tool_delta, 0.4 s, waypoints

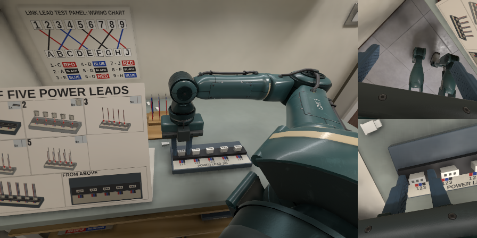R 8 353 332, 0 100 0, 99 0 10, 31. L -463 135 71, 0 100 0, 73 0 68, 110. Base. Head -43 35. Camera 404, 0 58 82, 100 0 0

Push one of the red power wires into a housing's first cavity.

R513502474500500492500
